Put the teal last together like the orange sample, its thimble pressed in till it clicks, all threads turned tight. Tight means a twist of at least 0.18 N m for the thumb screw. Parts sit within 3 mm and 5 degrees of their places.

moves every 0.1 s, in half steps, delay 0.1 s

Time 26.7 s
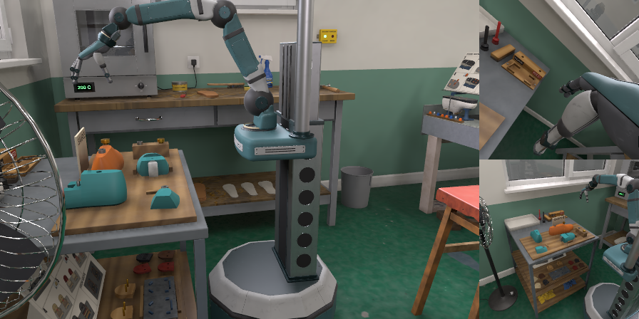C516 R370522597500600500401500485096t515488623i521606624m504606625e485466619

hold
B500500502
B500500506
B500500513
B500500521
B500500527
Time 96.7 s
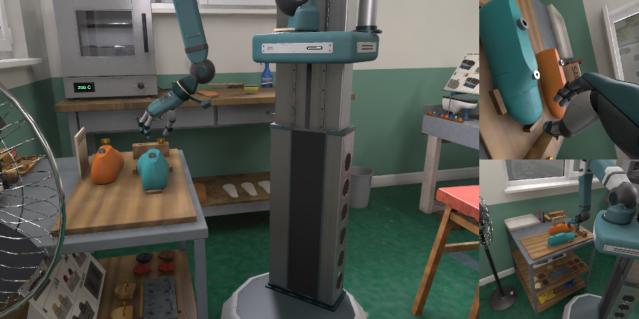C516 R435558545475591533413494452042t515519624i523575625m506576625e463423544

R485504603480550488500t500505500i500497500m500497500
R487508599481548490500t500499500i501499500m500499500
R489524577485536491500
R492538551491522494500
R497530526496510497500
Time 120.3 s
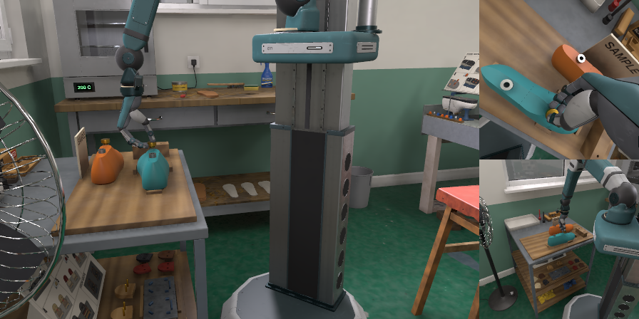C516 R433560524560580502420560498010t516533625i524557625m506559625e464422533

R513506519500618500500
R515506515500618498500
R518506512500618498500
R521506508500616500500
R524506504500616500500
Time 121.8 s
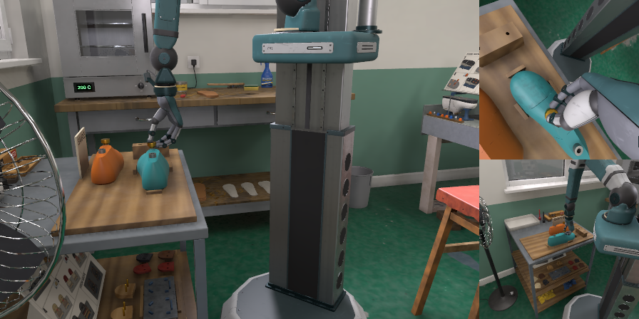C516 R438560525445579474572561534009t516533625i524557625m506557625e469416530

hold
R498500502500484500500t500507498i499498499m500499499
R497496506500462500500t500502500i500499500m500499500
R492494509500430500500t500498500i500501500m500501500
R488494512500402500500t500495500i500503500m500504500
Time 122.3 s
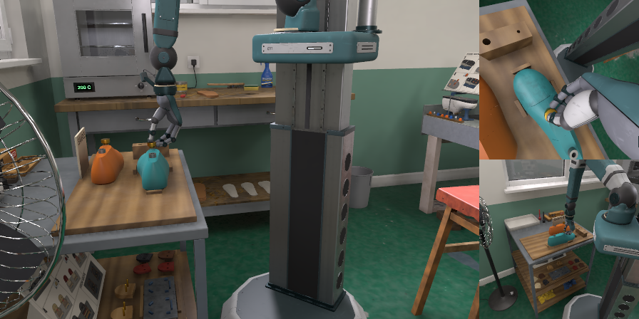C516 R438560525451580464564560547008t517535625i524558625m506557625e469415531

R484498511500388500500t500494500i500504500m500505500
R480500508500384500500
R479500504500384500500t500498500i500503500
R480500498500384500500t499500500m500501500
R481500494500384500500t499501500
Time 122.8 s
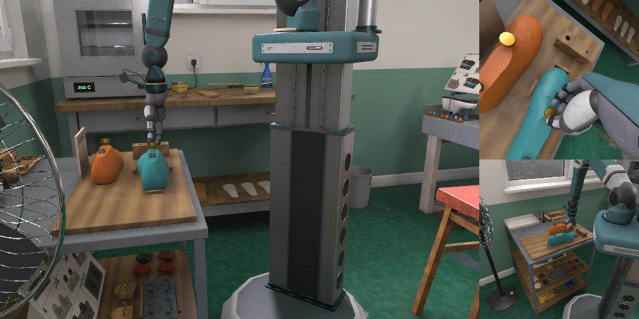C516 R435559527507580440491560579019t516529625i524562625m506562625e467416538

R483500491500384500500m501501500
R486500487500384500500
R489500484500384500500
R492500480500384500500
R496500481500384502500
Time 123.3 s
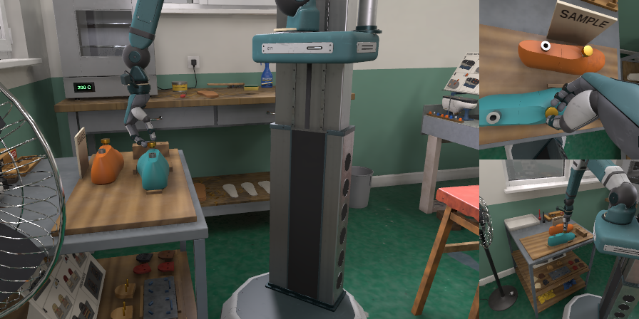C516 R433559525556580478426560529019t516530625i524563625m507563625e465420537

R500500480500384502500
R506500481500384500500
R510500481500384500500
R513500484500386500500
R515500487500386500500
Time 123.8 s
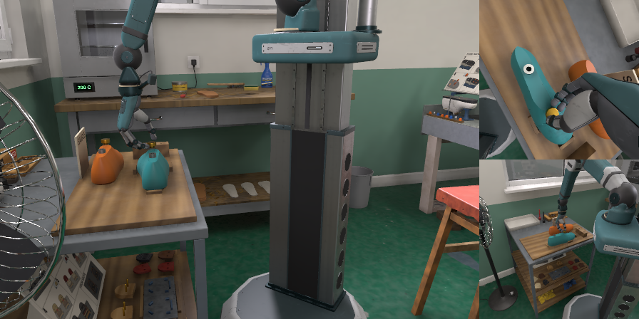C516 R434559522545580539440560447019t516530625i524563625m507563625e465422530

R518500491500384500500
R519500496500384500500
R520500500500384498500
R520500504500384498500
R519500508500386500500
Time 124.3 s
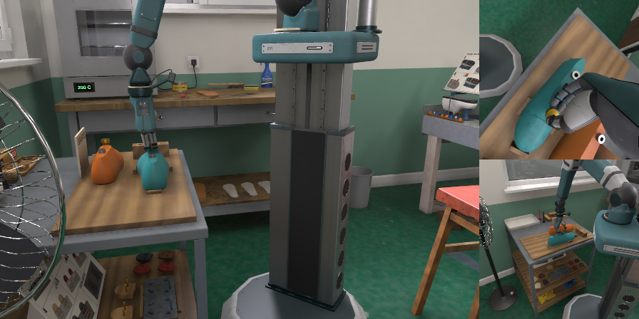C516 R437559521486580559518560422019t516530625i524563625m507563625e468420523

R518500512500386500500
R515500515500384500500
R509502518500384500500
R504506519500390500500t500506500i499495500m500496500
R499508514500416500500
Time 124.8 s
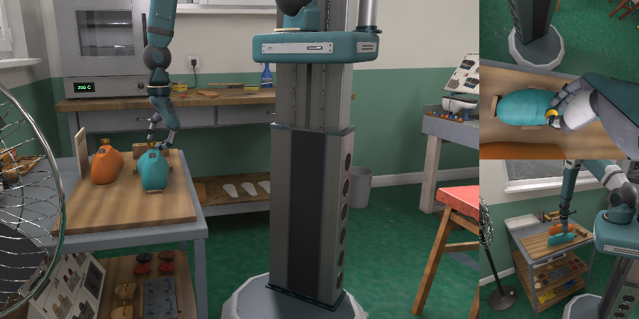C516 R439560523442580516577560479018t516530625i524563625m507563625e470416524

R499508508500446500500t500506500i500495500m500496500
R499506504500474498500t499500499i500495500m500496500
Rt499507498i500498500m500499500
Rt500510497i499499499m500499499
hold
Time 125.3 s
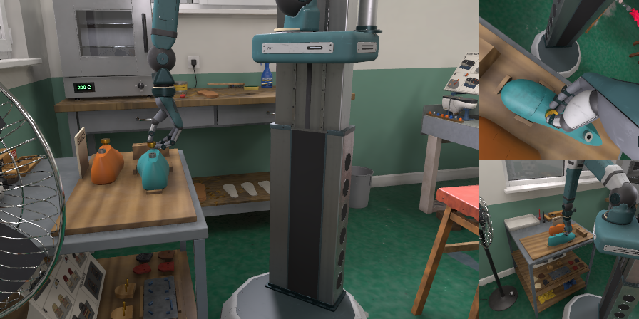C516 R439560524440580495580560507011t516532625i524557626m507558625e469416527

R498504498500504500500
R499504496500520500500
R498504491500540500500t500508498
R496504487500572498500
R493506482500602498500
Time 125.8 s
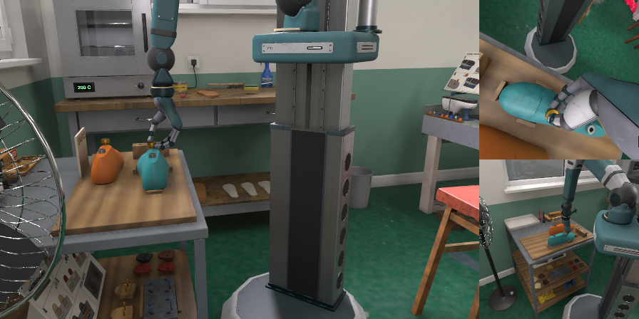C516 R438560524440579507579561490011t515533624i523558625m507559625e470416526

R489506482500616500500
R487506485500618500500
R480506488500618500500
R479506492500618500500
R478506498500618500500
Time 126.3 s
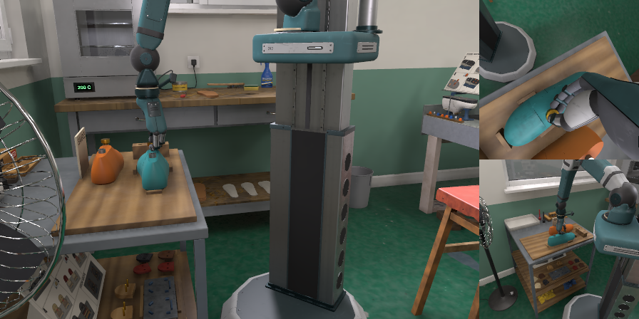C516 R437560521477580555531560426009t515534624i523558625m507559624e469419523

R479506502500618500500
R480506506500618500500
R482506511500618500500
R485506515500618500500
R488506518500618500500
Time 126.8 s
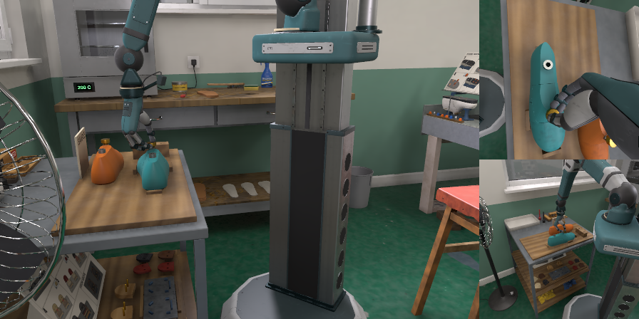C516 R434560522538580547450560438010t515534624i523558625m507559624e466422527

R494506519500618500500t502506498i500498499
R498506520500618500500
R502506521500616500500
R506506520500616500500
R511506518500618500500
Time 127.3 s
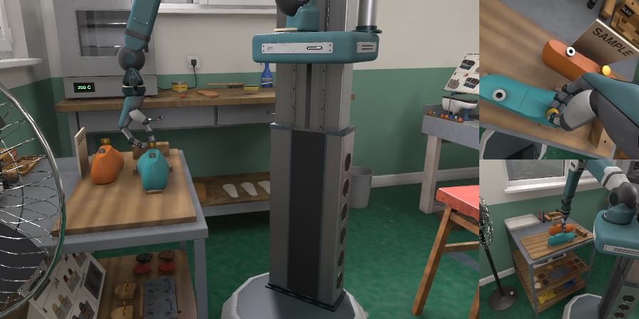C516 R433560524559580489422560515010t516534624i524558625m507560624e464422535

R515506517500618500500
R518506514500618500500
R520506510500618500500
R522506504500618500500
R522506500500618498500
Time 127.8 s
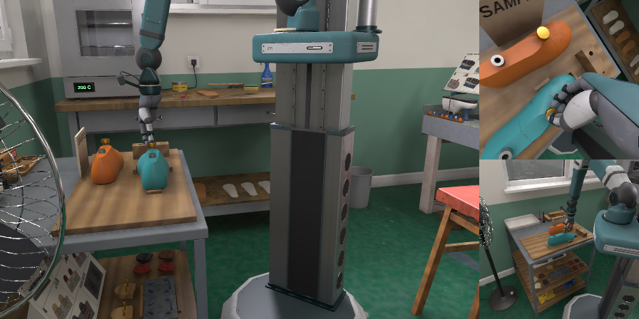C516 R435560526517580442476560576010t517534624i524558625m507559624e466418539

R523506496500616498500
R520506492500616498500
R519506487500618498500
R515506487500614498500
R510506488500588498500
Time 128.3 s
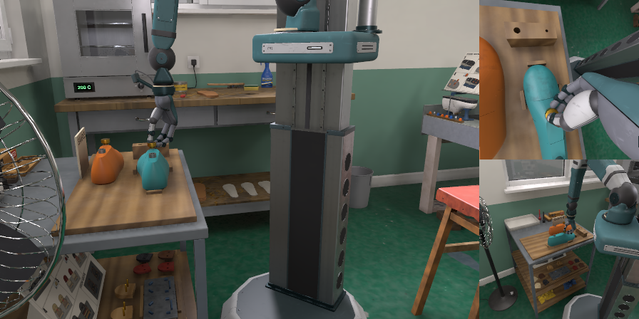C516 R437560526458580457555561557010t517534624i524558625m507559624e468416534

R506506489500558498500
R501506494500530498500
hold
hold
R500500502500484500500t500505499
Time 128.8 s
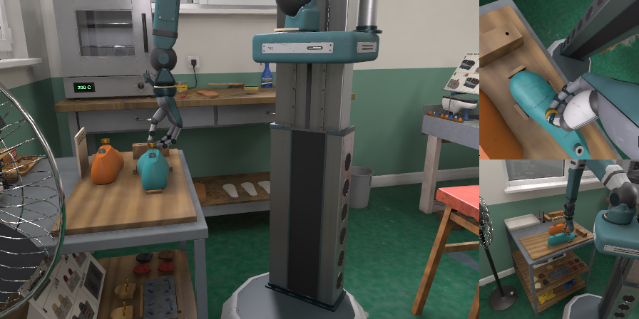C516 R438561525445580475572560534010t516533624i524557624m507559624e469416530

R497496506500462500500t500502500i500499500
R492494509500430500500t500498500i500501500m500501500
R488494512500402500500t500496500i500502500m500503500
R484496511500388500500t500497500i500502500
R482500509500386500500
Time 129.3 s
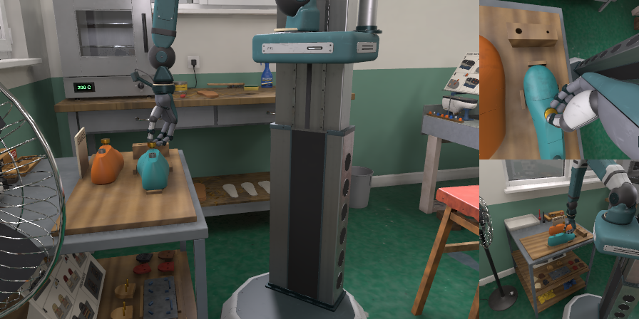C516 R437559526469580448541560569013t516532624i524559625m507561624e468415534

R479500504500384500500i500501500m500501500
R480500498500384500500t499499500i500502500
R481500494500384500500i500503501m500502501
R483500491500384500500
R484500487500384500500
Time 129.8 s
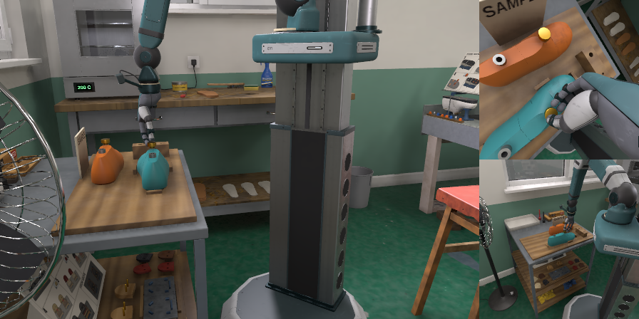C516 R434559526531580449459560568017t516531624i524562625m507562625e466418539

R489500484500384500500
R492500480500384500500
R496500479500384502500
R500500480500384502500
R506500481500384500500
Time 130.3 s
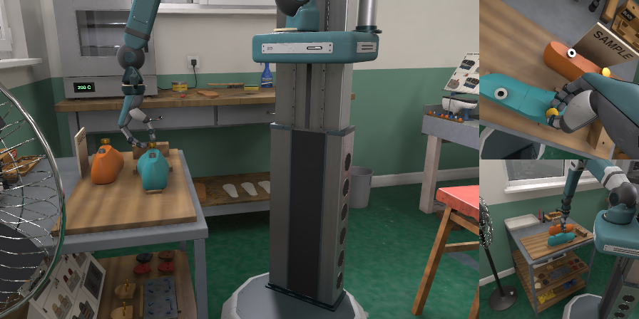C516 R433559523560580504420560495018t516531624i524563626m507563625e465421534

R510500481500384500500
R513500484500384500500
R514500488500384500500
R518500491500384500500
R519500496500384500500
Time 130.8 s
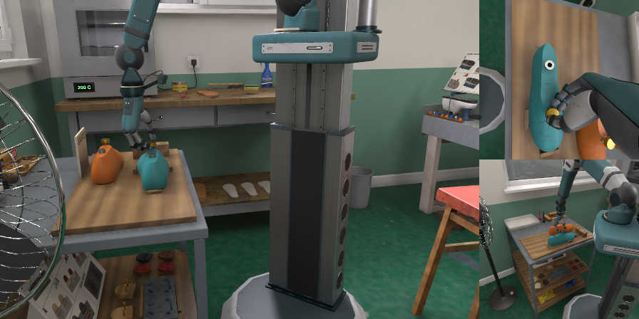C516 R435559521524580555467560427018t516531624i524563626m507563625e466422527

R520500500500386498500
R522500504500384498500
R519500508500384500500
R516500511500386500500
R513500515500386500500
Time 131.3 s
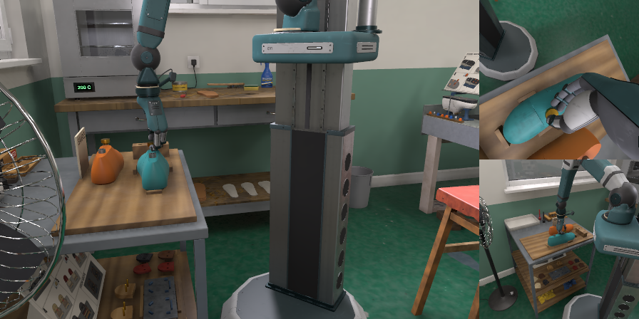C516 R438559522463580547549560437018t516531624i524563626m507563625e469418523

R509504518500384500500
R504506519500390500500t500504500i500494500m500495500
R501508515500416500500
R500508508500446500500i500494499m500495500
R499506504500474500500t499499500m499500500
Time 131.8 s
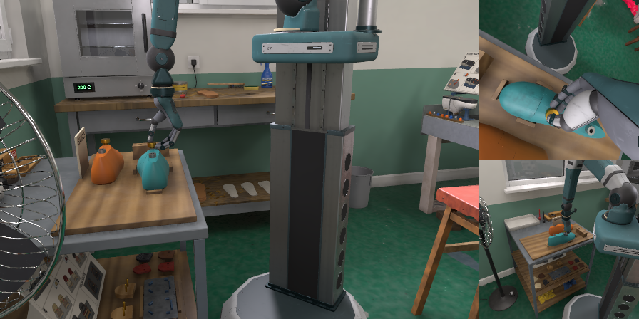C516 R439561524439580499580561501012t516532624i524559626m507559625e470416526

Rt500507498i499496499m500498499
R496504499500500498500i499498499
hold
hold
R497504495500518500500
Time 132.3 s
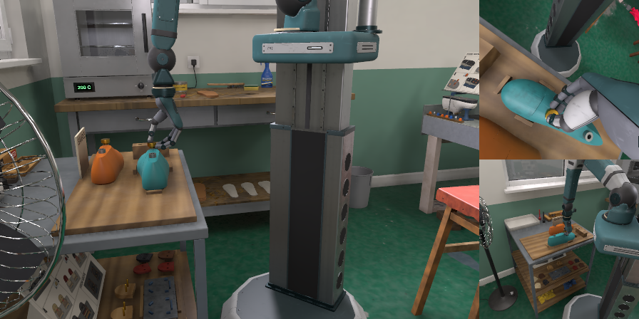C516 R439561524440580495579560507011t516532624i524557625m507558625e469416527

R498504491500542500500t499507498
R496504487500574500500
R493504484500602498500
R487504481500614500500
R483504483500618500500t503506499i500498500
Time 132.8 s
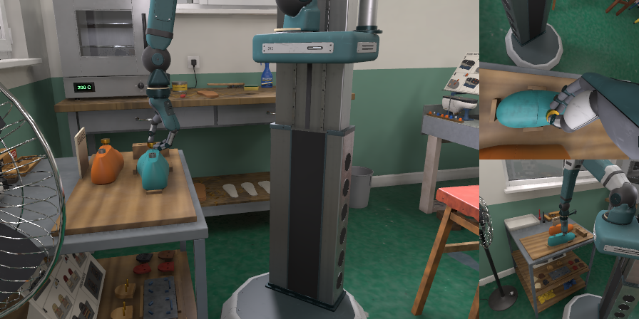C516 R439561523448580530569560460009t514533624i523556625m507558625e470417524

R478504488500618500500
R475508491500618500500
R476508497500620502500
R475506505500620502500
R478508510500618500500
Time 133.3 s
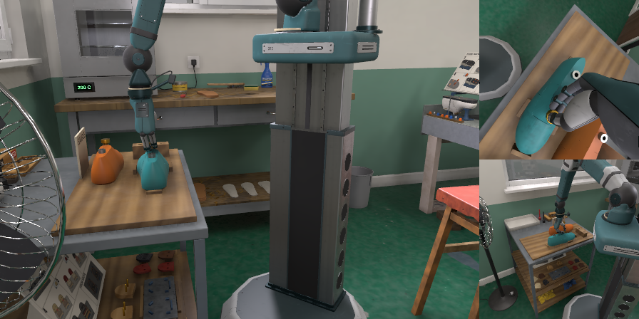C516 R436560521502580560497560420006t515535624i523555625m507558625e468421523

R481508513500618500500
R484508517500618500500
R490508520500618500500
R494508521500618500500
R500508522500618500500
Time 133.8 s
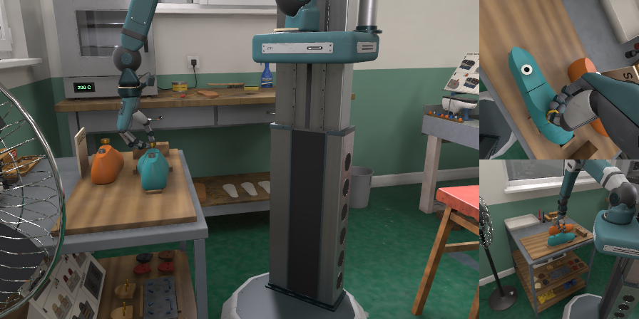C516 R433560522554580527428560465007t516535624i524555625m507559625e465423530

R506508522500618500500
R510508520500618500500
R515508519500618500500
R517508517500616500500t499503499m499498499
R520508514500616500500
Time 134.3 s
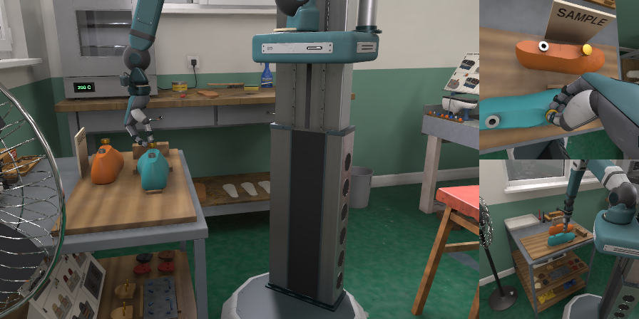C516 R433560525549580465435560546007t517535624i524555625m507558625e465421537

R522508510500618498500
R526508505500618498500
R526506501500618500500
R525506495500618500500
R522506490500616498500
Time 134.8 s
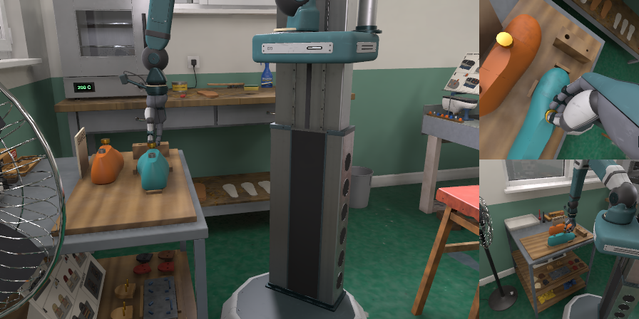C516 R436561527491580440510560579007t517535623i524555625m506557624e466417538

R519506487500616498500
R515506485500612498500
R511506486500588498500t498503499i499498499m500500501
R504506489500558498500
R501506492500530498500
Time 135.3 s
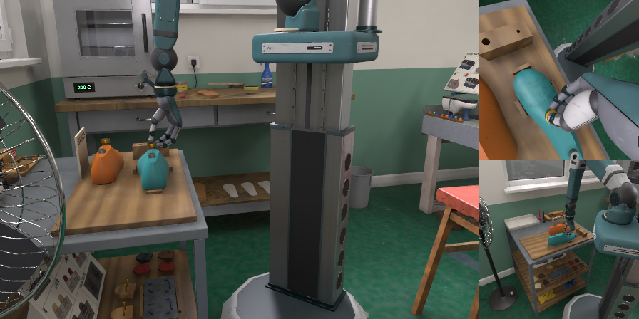C516 R438561525447580470569561539007t516534623i523555625m506558625e468416531

hold
hold
R497496495500502500500
R496490497500498500500t500501500i500499500
R496486499499480504500t500498500i500501500m500501500
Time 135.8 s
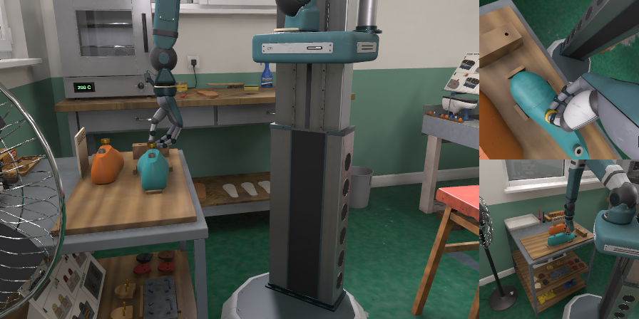C516 R438560525445580475572560534006t515536623i523555625m506558625e469416530

R495486503498458510500t501494501i500503500m500503500
R494492509501430518500t500493500i500504499m500504499
R490498510504410523500t500489501i501515500m500513499
R488500508510402524500i500516500m500514500
R489502506516400525500m500512500
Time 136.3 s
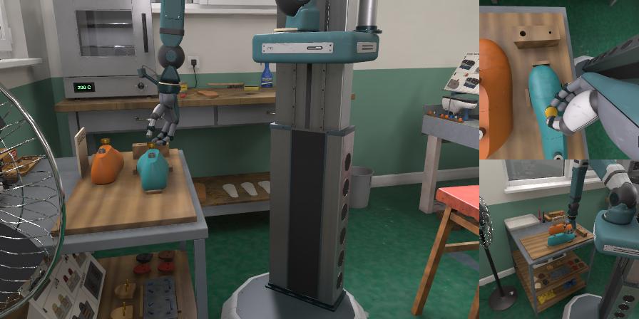C516 R437558525458574447533567566026t515526624i524566625m506568625e469413534

R491500502519400526500i500503500m500503500
R490498500523402527500i500498500m500498500
R490496498528404526500t500499500
R493496495532404526500
R496496491536404527500
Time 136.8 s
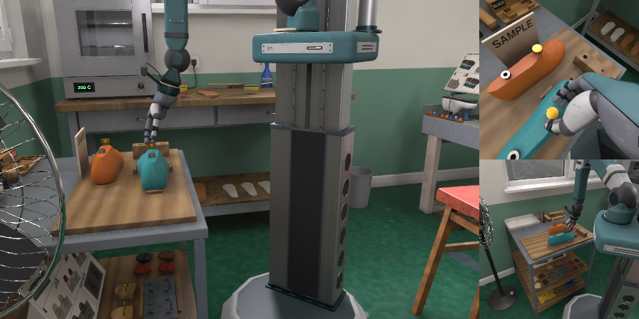C516 R435557526495581441450549571035t515522624i524572625m506573625e468415538

R496496489538406527500
R498496487540408526500
R500498488544410527500
R503498486546412527500
R505500485548412527500
